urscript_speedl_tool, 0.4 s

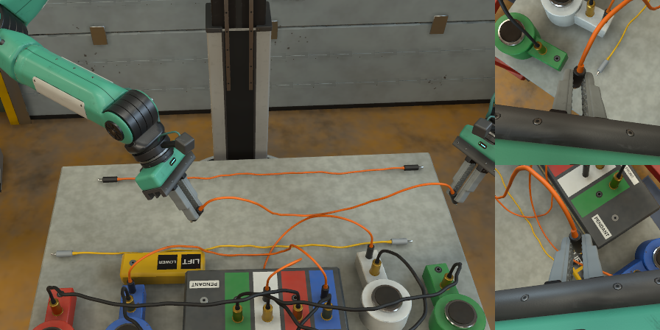R -100 886 714, 47 83 -29, -39 -10 -92, 12. L 402 918 780, -44 83 -35, -48 11 87, 12. Base. Camera 1108, 0 73 68, 100 0 0

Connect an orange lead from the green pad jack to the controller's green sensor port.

speedl(in_tool([0.093, 0.094, 0.161, -0.06, 0.63, 0.27]), a=5) # right
rq_move(255) # right
speedl(in_tool([-0.018, -0.086, 0.135, 0.06, 0.62, -0.26]), a=5) # left
rq_move(255) # left
set_base([0.000, 0.000, 0.000])
